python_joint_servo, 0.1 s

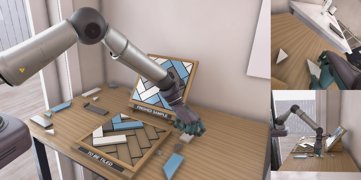R joints 44 65 9 63 122 -50 -79, 510 -487 18, 0 0 -100, -25 -97 0, 30, tips 16 15 107, 16 78 107, 7 43 74, -10 40 66, -22 39 59. Torso joints 733. Base. Camera -192 -581 501, 84 38 -40, 41 -91 0
arm.servo_j([0.765, 1.132, 0.162, 1.099, 2.131, -0.877, -1.370])
arm.gripper.move(0.030)
arm.move_thumb(0.016, 0.015, 0.107)
arm.move_index(0.016, 0.078, 0.107)
arm.move_middle(0.007, 0.043, 0.074)
arm.move_ring(-0.010, 0.040, 0.066)
arm.move_little(-0.022, 0.039, 0.059)
torso.move(0.733)
base.move(0.000, 0.000, 0.000)

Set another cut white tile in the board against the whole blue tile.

arm.servo_j([0.762, 1.155, 0.156, 1.092, 2.122, -0.864, -1.354])
arm.move_index(0.016, 0.079, 0.107)
arm.move_middle(0.007, 0.044, 0.073)
